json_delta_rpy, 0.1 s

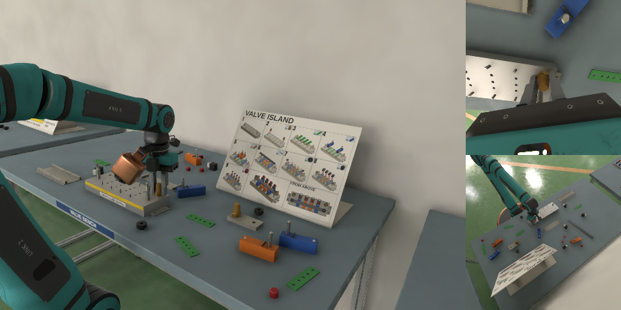R 369 -11 50, 0 0 -100, 17 -99 0, 23. Camera -385 -568 469, 88 37 -31, 40 -92 4

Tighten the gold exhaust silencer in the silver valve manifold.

{"arm": {"grip": 0.10}}
